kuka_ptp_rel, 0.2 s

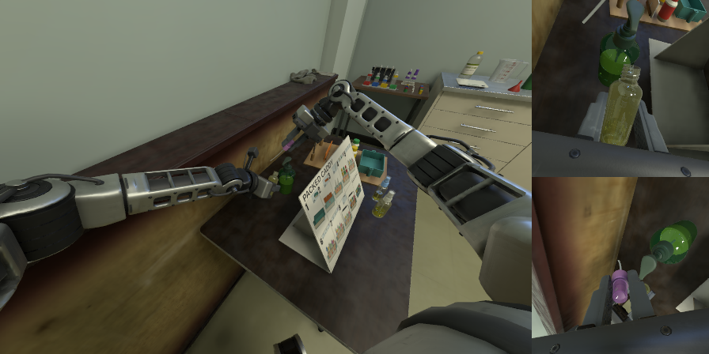R joints 64 45 -46 67 -84 82 -146, 581 -265 216, 23 60 -77, -28 -72 -64, 19. L joints 80 1 -107 70 -110 21 26, 519 -187 111, 34 -69 -64, -86 -50 8, 32. Torso joints 396. Base. Head -19 41. Camera 119 -28 527, 71 -25 -66, -33 -95 0

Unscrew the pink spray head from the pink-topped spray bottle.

R: GRIP(0.2)
L: PTP_REL {A1 -0.03, A2 0.00, A3 0.05, A4 0.00, A5 -0.04, A6 0.04, A7 -0.01}
L: GRIP(0.5)
